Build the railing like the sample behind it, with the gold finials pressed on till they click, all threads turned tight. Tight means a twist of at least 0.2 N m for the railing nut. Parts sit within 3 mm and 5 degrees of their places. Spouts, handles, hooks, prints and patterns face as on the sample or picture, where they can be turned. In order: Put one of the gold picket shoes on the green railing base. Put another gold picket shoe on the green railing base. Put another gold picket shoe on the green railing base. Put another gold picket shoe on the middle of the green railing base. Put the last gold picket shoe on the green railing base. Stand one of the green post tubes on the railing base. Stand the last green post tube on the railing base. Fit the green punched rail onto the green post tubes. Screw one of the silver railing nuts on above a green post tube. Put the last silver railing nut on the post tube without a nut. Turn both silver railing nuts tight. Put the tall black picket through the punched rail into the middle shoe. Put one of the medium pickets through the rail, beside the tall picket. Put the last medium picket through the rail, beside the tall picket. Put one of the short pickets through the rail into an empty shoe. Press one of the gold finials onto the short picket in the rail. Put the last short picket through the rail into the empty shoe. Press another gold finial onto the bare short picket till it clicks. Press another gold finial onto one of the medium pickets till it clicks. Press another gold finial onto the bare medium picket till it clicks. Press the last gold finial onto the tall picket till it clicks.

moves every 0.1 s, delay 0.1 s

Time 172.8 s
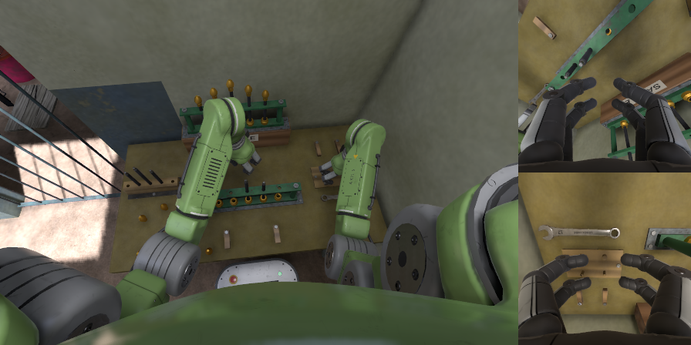C564 R567691339500600499401500486041t519472631i518529631m482528631r482472631e548639265 L484661341510599512419501559024t518520647i518480647m482480647r482520647e454622263

L449502516500498501500
L449502514500497501500e489495508
L448502512e489495507
L447502509501498500500e488497507
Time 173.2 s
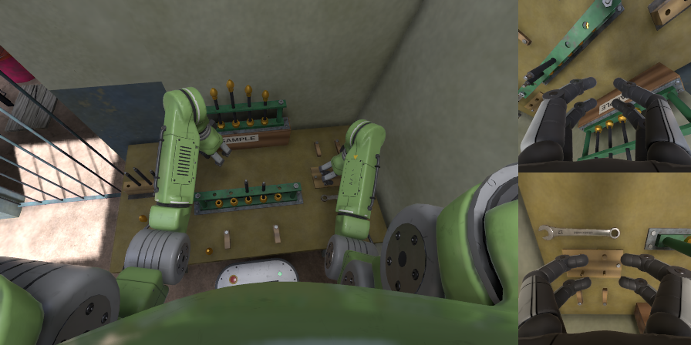C564 R567692339500600499401500486041t519472631i518529631m482528631r482472631e548640265 L461663348509599512417501556024t518520647i518480647m482480647r482520647e450622266

Re500501501 L447502505501497501500e488498504
L447501502501497501500
L447502498500498501500
L447502496500498501500
